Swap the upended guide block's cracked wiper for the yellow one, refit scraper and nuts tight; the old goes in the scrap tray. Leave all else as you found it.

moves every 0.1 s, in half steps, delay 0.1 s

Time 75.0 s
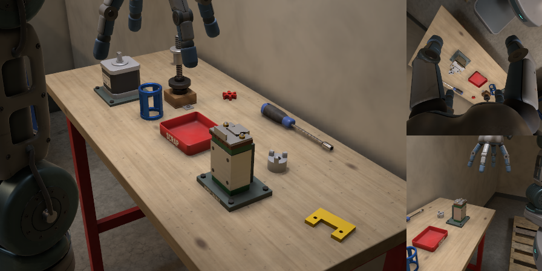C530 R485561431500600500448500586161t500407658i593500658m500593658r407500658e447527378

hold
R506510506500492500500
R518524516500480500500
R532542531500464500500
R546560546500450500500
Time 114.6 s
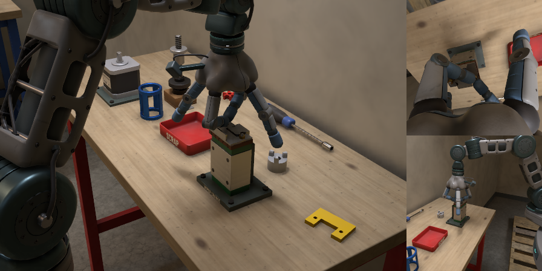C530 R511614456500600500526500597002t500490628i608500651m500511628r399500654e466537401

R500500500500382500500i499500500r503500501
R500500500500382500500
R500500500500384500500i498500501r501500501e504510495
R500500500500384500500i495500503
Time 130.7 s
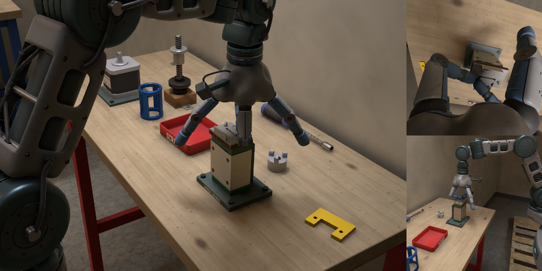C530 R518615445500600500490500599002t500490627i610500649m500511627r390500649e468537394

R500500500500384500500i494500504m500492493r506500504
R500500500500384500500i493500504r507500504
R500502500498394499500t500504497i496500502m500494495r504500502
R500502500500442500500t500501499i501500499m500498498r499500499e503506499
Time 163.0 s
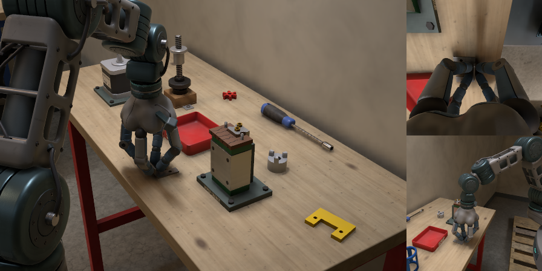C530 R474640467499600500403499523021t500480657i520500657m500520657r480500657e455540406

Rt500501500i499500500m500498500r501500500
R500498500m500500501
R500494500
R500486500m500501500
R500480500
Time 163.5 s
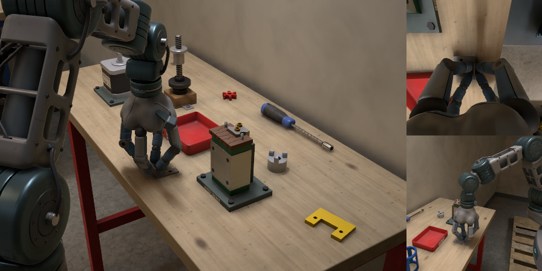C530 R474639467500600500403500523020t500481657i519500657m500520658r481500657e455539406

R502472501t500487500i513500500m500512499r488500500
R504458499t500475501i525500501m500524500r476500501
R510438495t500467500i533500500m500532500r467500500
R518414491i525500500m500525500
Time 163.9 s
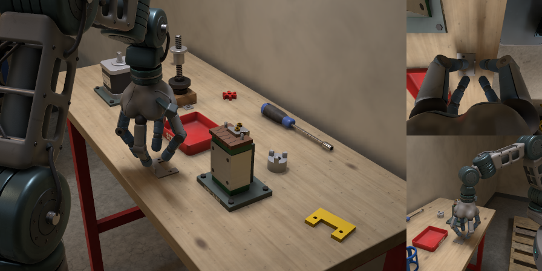C530 R474631466500600500403500523050t500465658i534500658m500533658r467500658e454537404

R526398489
R531394487t500496500
R541402482r498500500
R561416473
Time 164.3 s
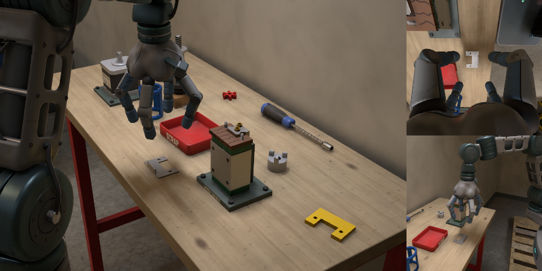C530 R480609464500600501403500523088t500446657i553500657m500553658r447500657e454533398

R582440465
R597466457
R604490455
R604506455
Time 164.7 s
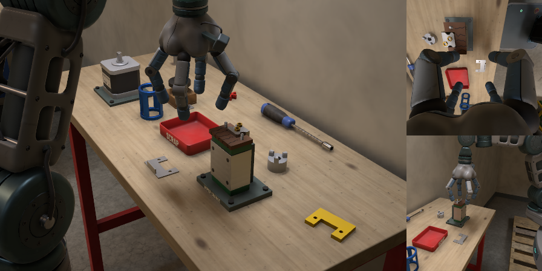C530 R501598455499600500403499523088t500446657i553500657m500553658r446500657e461534395

R584528466
R548556481e523520499
R517562493e511518497
R503546499
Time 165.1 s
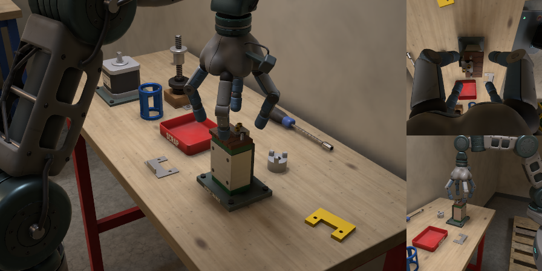C530 R513607450499600500403499523088t500446657i553500657m500553658r446500657e467537395

R500526500
R500512500
R498506499t500512500i488500500m500488500r512500500
hold
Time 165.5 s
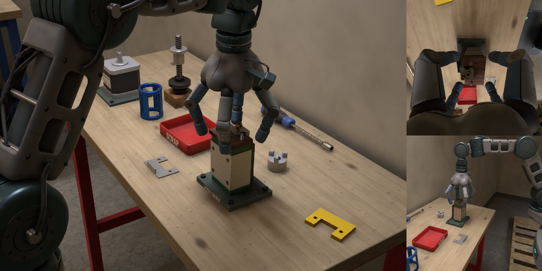C530 R513612450500600500403500523085t500448658i552500657m500552658r448500657e467538395

R499500502t500512500i488500500m500488500r512500500
Rt500501500i499500500m500499500r501500500
Rt500505499i491500498m500491498r508500498
Rt500510497i482500495m500483495r517500495
Rt500514495i477500493m500477493r522500493
Rm500479493
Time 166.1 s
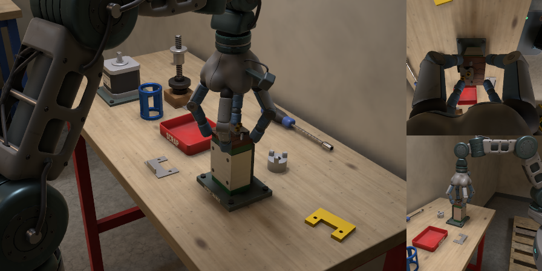C530 R513612450500600500403500523068t500457657i544500657m500544657r456500657e467538395

hold
Rt500512497
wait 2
R500496500
R500490500
R500484500
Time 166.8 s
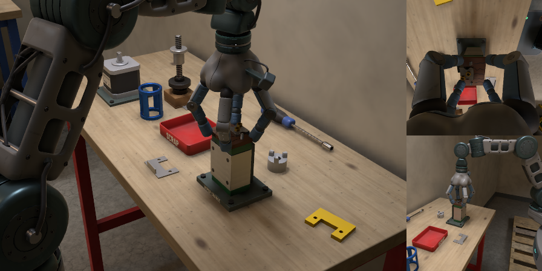C530 R513612450500600500403500523067t500457656i544500657m500543657r457500657e467538395

R500480500
R500476500
R499474502
R496468507
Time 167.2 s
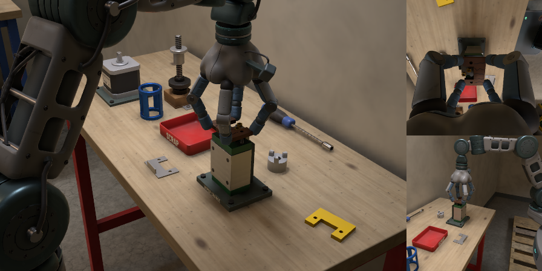C530 R513607450500600500403500523067t500457656i544500657m500543657r457500657e467537395

R491464520
R481472553
R469486585500498500500
R461498603500496500500
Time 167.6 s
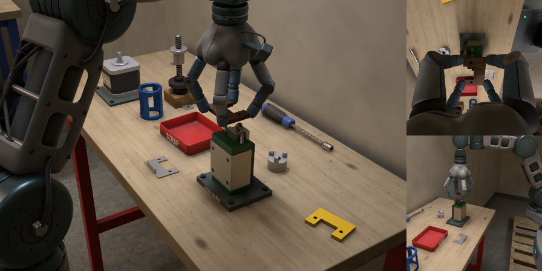C530 R511600455500600501403500523067t500457656i544500657m500543657r457500657e466537399

R460502607
R461518603500498500500
R463538597500496500500
R467560584
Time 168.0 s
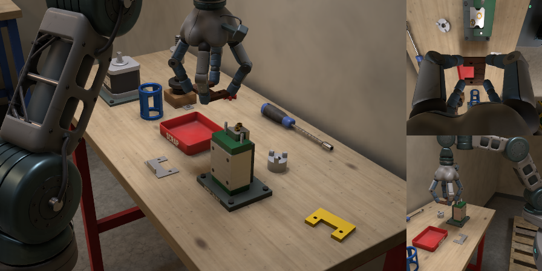C530 R503602478500600500402500521067t500457656i544500657m500543657r457500657e466542416

R473578573e497538556
R478586564501498498500e496542551
R480586557e496540547
R484572539e498532533
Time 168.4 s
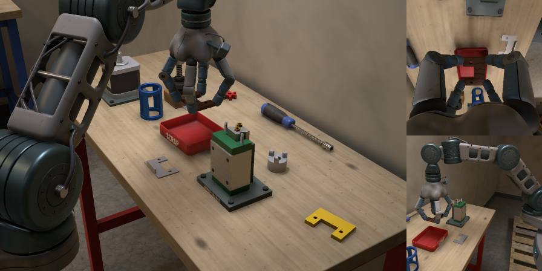C530 R496619496500600499402500519067t500457656i544500657m500543657r457500657e465552432

R491552522
R498526508
hold
R500500500
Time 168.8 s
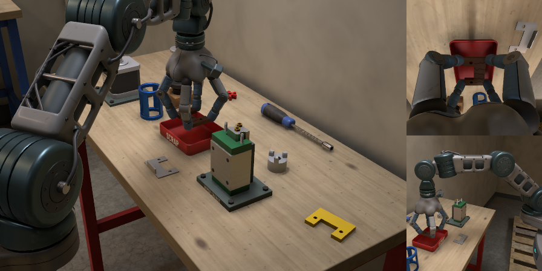C530 R494629500500600499402500519067t500457656i544500657m500543657r457500657e465555435

Rt500511497m501479493
Rm501479493
Rm501479493
Ri479500493m501479493
Rm501479493
Rm501479493
Rm501480493
R500502500m501480493
R500514500m502480493
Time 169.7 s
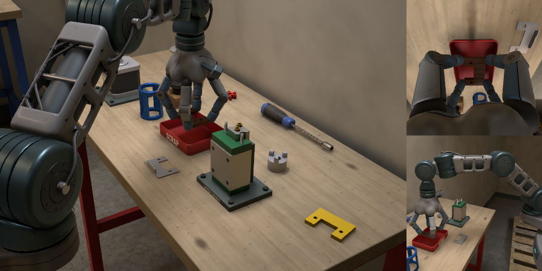C530 R494629500500600500402500519067t500457656i544500657m500543657r457500657e465555435

R499530502500498500500m502480493
R499540502m502480493
R500540500m502480494
R501532498m502480494
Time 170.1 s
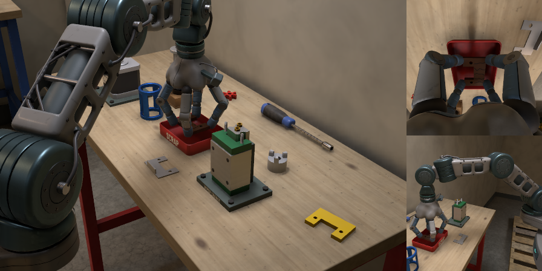C530 R494636501500600500402500518067t500457656i544500657m500543657r457500657e465557436

R503520499m502480494
R500510500m502480494
Rm502480494
Rm502480494
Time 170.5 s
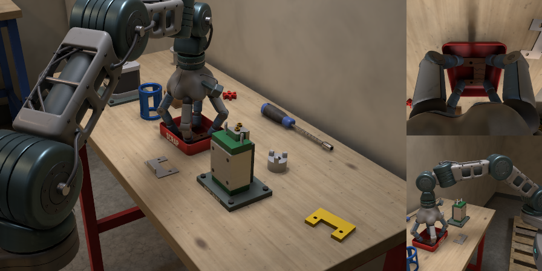C530 R494640501500600500402500518067t500457656i544500657m500543657r457500657e466558436

Rm502480494
Rt500509498i484500495m501485496r515500496
Rt500503500i494500499m500495499r505500499
Rt500499500i501500500m500501500r499500500
Rt500497500i503500500m500503500r497500500
Rt500497500i503500500m500503500r497500500
hold
Ri502500500m500502500
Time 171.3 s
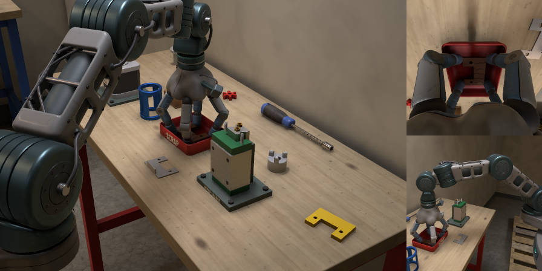C530 R494640501500600500402500518075t500453657i547500657m500547657r453500657e466558436

Ri501500500m500501500
Rt500499500i501500500m500501500r499500500
Rt500498500i501500500m500501500r498500500
R500498500
R500494500m500501500
R500488500
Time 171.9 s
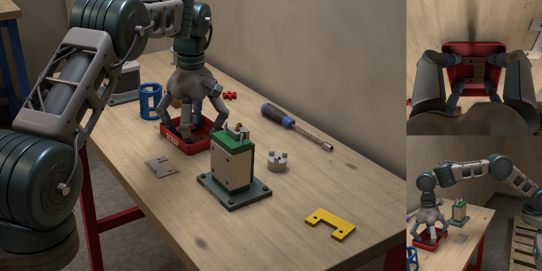C530 R494639501500600500402500518078t500452657i549500657m500548657r451500657e466558436

R500478500
R502470501
R503460499
R504448495500502500500t500495500i505500500m500505500r495500500
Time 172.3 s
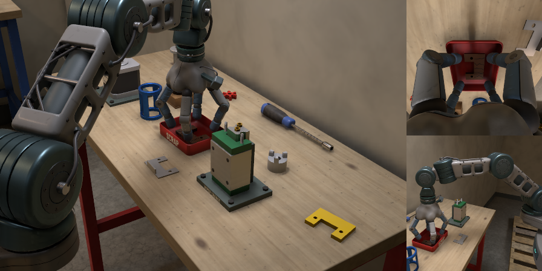C530 R495633501500600500402500518078t500451657i549500657m500549657r451500657e465556435

R515430480500510500500
R528412463500520500500
R538406451499526502500
R542408446499528502500t500499501m500501501
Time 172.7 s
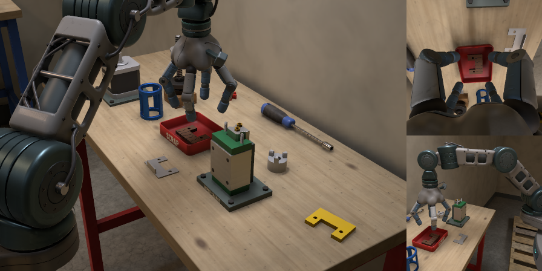C530 R499618495500600500404500528087t500447657i553500657m500553657r447500657e465551431

R549420438500532500500
R556434428500536500500
R564458417499540502500
R569480413499544502500
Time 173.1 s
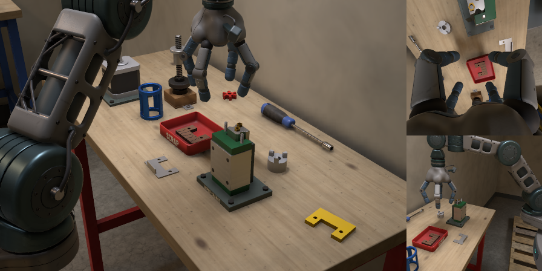C530 R512601478500600501416500554089t500446658i553500657m500554658r447500657e470544420

R570494411499546502500
R571500409499546502500e520488456
R572502410500546500500e519488460
R572500410500546500500e525496462
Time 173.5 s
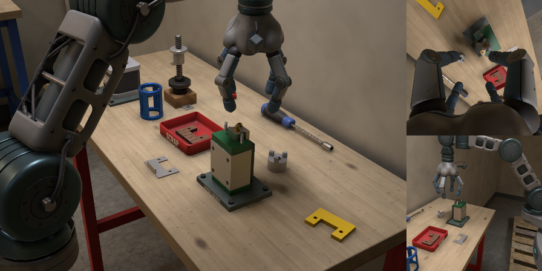C530 R527600459500600500440500580089t500446658i553500657m500554658r447500657e475542410

R571500407500546500500e527504460
R571504409500546500500e530508465
R567522414500544500500e532512466
R563544421500542500500e531512468
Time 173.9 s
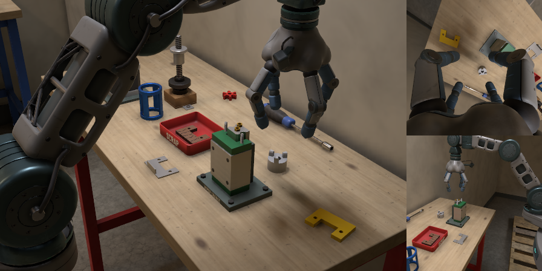C530 R541601442500600500467500594089t500446658i553500657m500554658r447500657e480543404

R553568431500534500500
R544586447501528498500
R537596455501524498500
R532594460500520500500
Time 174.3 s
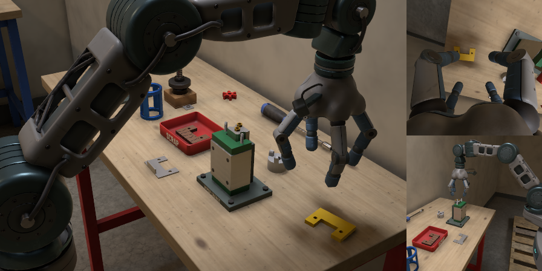C530 R552617428500600500491500600089t500446658i553500657m500554658r446500657e486546397

R524576472500514500500
R514554481501510498500
R505528491
hold
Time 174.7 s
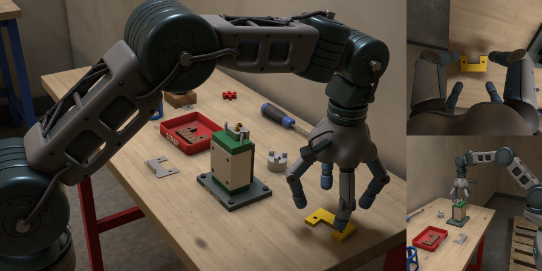C530 R556631422500600501502500600089t500446658i553500657m500554658r446500657e491551395

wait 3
R500500500
hold
hold
R502518501
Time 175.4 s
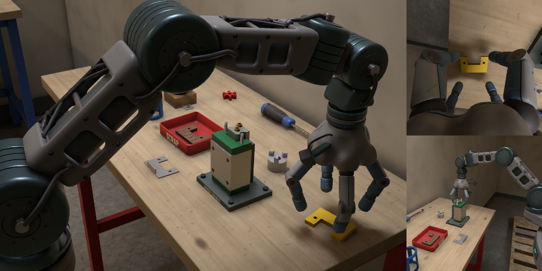C530 R556632422500600501501499600089t500446658i553500657m500554658r446500657e491551394

R502536501497500501500
R500536500
R500526500
R498516499
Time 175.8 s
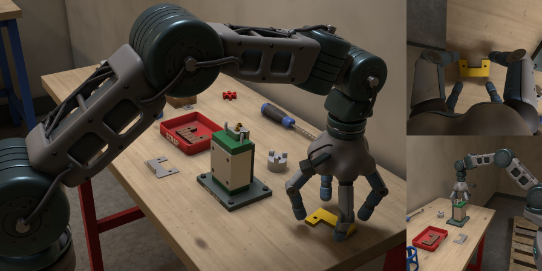C530 R557638422500600499501501600089t500446658i553500657m500554658r446500657e493553396

R500508500
R500502500
R500500500
Rt500512500i488500501m500488500r512500501
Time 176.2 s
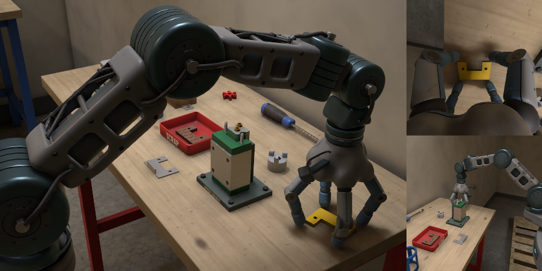C530 R557640422500600500501501600089t500446658i553500657m500554658r446500657e493554396

hold
Rt500512499i488500500m500488499r512500500
Rt500502499i498500499m500497499r502500499
Rt500505499i493500498m500492498r507500498
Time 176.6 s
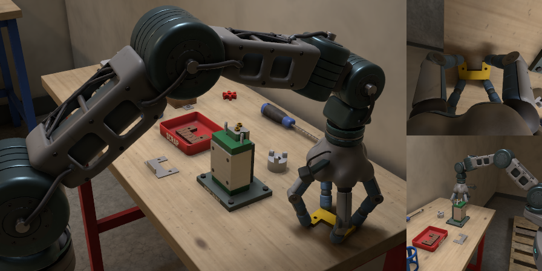C530 R557640422500600500501500600066t500458657i543500658m500543658r457500658e493554396

Ri493500498r507500498
Rt500506499i492500498m500492498r508500498
Rt500506498i492500498m500491498r508500498
Rt500506498i491500498m500491498r508500498
Rt500506499i490500498m500490498r509500498
Rt500507498i489500497m500489497r510500497
R500500500t500508498i488500497m500488497r512500497
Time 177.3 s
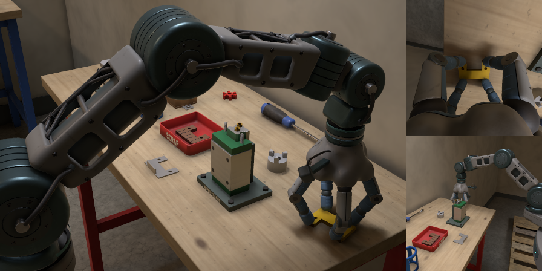C530 R557639422500600500501500600057t500462657i538500657m500538657r462500656e493553396

R500496500t500509498i486500496m500486496r513500497
R500490500t500510497i485500495m500485495r514500496
R500482500i484500495m500484495r516500495
R500468500501502498500t500511496i483500494m500483494r517500494
R497452503500508500500t500512496i481500493m500481493r518500493
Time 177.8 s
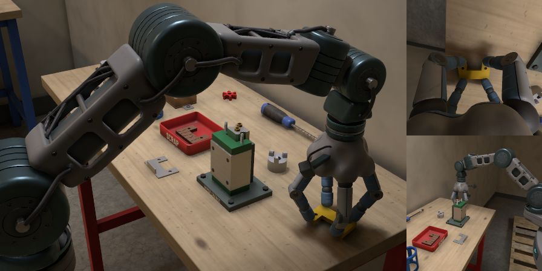C530 R557637422500600500502500600057t500462657i538500657m500538657r462500657e493553395

R484432510500532500500
R469410520500566500500
R458394527500592500500
R453392529500602500500
